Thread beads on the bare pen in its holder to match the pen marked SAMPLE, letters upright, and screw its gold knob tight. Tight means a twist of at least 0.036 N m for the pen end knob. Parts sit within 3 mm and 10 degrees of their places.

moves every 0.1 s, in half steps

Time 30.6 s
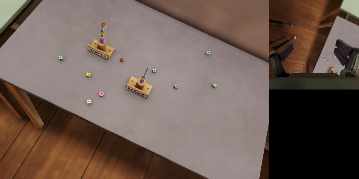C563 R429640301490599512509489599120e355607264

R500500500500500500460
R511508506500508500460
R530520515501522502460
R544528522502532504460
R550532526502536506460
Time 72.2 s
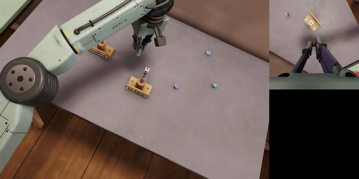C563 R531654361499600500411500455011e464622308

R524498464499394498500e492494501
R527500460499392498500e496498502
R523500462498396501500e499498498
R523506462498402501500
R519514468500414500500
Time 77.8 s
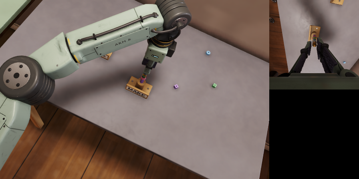C563 R538661349500600500526500597018e461628311

R502500499500388500500
R502500499500388500500
R500500500500388500500e500496500
R500500500500386500500
R501500502500388500500
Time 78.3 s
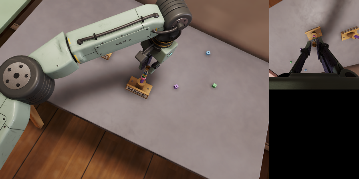C563 R539661349500600500429500571018e461627311

R501500502500388500500e501496497
R501500502500388500500
R500498500500386500500
R500500500499386498500e496496502
R500502500500386500500
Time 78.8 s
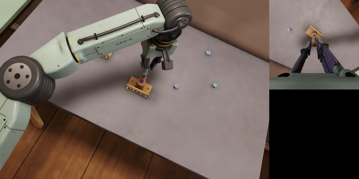C563 R539661349500600500406500465018e461626310

R498500501500388500500
R500500500500388500500e497494499
R499500503500388500500
R498498501500390500500
R498502501500394500491e497496499
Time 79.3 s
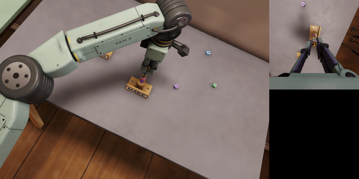C563 R539661349500600500483500401018e461625310

R500502500500432500500
R500500500500472500500
R500498500500494500500
R500498500
hold
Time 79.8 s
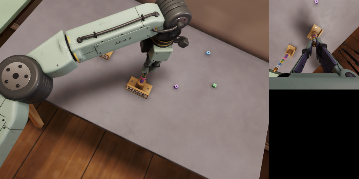C563 R539661349500600500514500401011e461624310

hold
R500500500500546500500
R500500500500592500500
R502500499500612500500e500502500
R502500499500612500500
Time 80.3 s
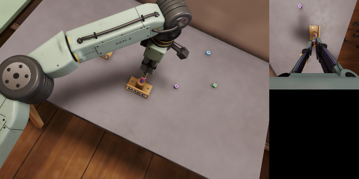C563 R539661349500600500452500412011e461625310

R500500500500612500500
R499502498500612500500e499502503
R500502500500612500500
R500500500500614500500
R500500500498612501500e501502497
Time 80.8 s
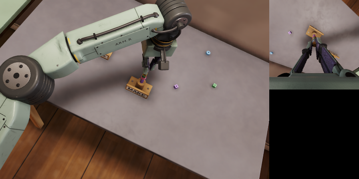C563 R539661349500600500400500497011e461627311

R499500498500610500500
R499500498500612500500
R500500500500612500500e502500499
R500500500500614500500
R500500500500614500500
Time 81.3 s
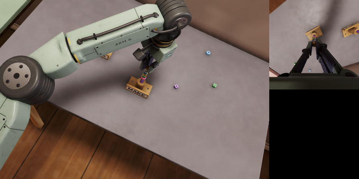C563 R539661349500600500447500585011e461627311

R500500500500614500500e500502500
R499500498500612500500
R497500499500614500500
R498500501500612500500e500500500
R500500500500612500500
